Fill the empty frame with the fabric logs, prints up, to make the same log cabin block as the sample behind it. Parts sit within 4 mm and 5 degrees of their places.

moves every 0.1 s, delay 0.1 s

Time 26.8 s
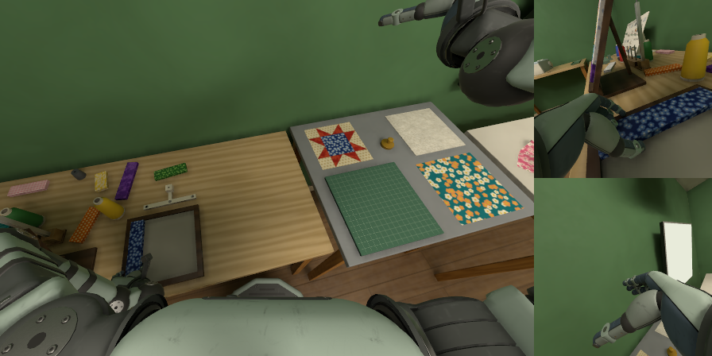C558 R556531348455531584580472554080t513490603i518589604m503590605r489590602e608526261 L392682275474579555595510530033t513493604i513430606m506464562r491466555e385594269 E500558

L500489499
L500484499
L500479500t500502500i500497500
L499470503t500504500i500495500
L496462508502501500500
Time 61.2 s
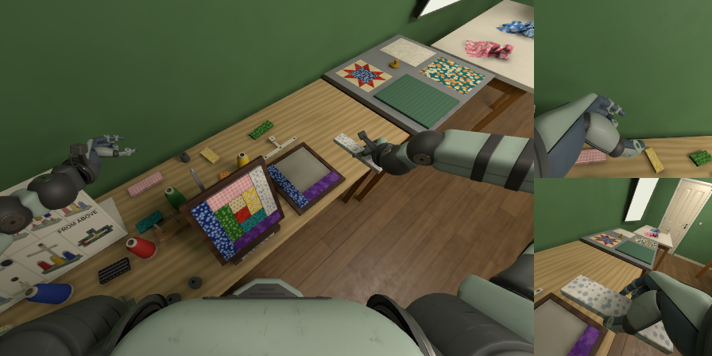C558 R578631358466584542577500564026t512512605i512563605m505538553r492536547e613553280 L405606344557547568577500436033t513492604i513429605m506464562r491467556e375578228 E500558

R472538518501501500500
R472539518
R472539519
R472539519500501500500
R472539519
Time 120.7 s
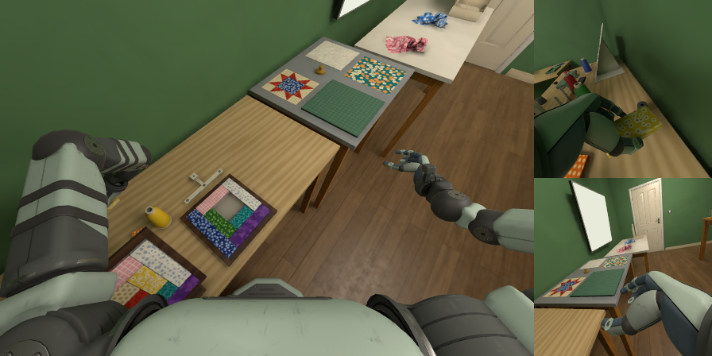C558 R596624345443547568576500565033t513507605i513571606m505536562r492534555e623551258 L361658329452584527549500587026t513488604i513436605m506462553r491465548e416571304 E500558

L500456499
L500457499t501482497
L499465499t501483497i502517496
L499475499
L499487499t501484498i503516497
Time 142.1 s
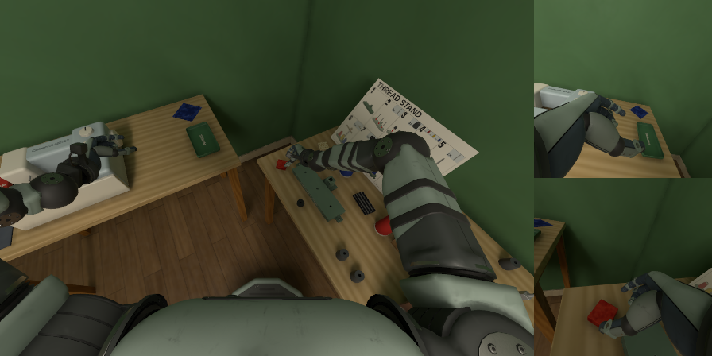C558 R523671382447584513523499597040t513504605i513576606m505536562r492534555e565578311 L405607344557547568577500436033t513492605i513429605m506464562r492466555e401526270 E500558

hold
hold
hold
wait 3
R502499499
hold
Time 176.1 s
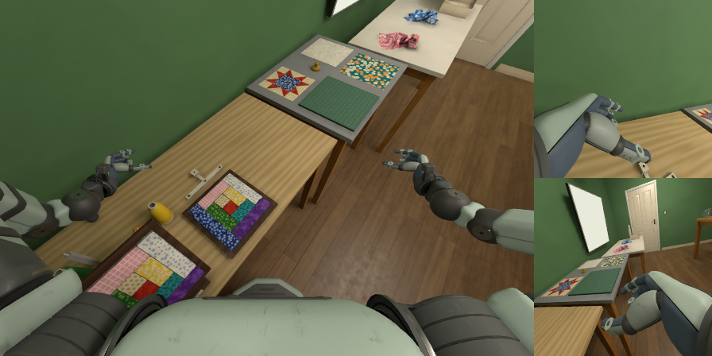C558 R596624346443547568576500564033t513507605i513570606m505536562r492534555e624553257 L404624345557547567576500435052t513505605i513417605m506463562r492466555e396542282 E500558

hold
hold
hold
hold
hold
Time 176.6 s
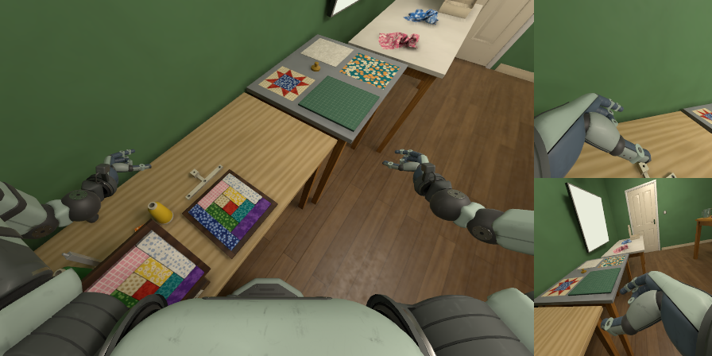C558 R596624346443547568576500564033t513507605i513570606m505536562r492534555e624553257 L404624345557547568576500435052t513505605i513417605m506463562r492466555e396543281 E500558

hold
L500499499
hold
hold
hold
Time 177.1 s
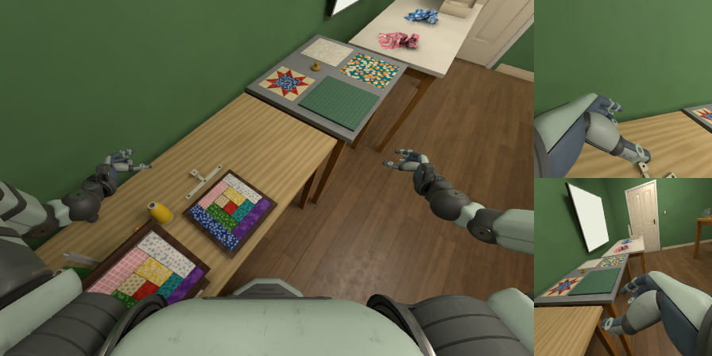C558 R596624346443547568576500564033t513507605i513570606m505536562r492534555e624553257 L404624345557547568576500435052t513505605i513417605m506463562r492466555e396543281 E500558

hold
hold
hold
hold
hold
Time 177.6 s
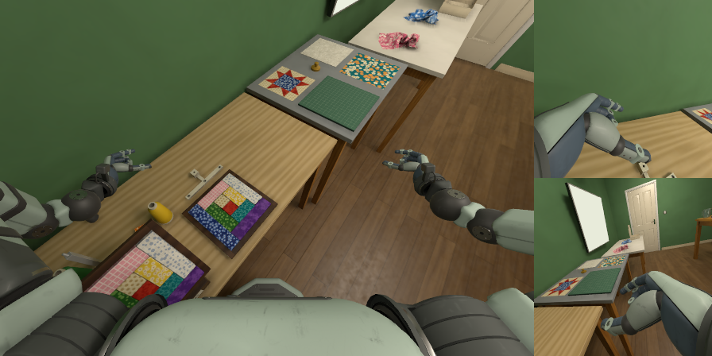C558 R596624346443547568576500564033t513507605i513570606m505536562r492534555e624553257 L404624345557547568576500435052t513505605i513417605m506463562r492466555e396542281 E500558

done
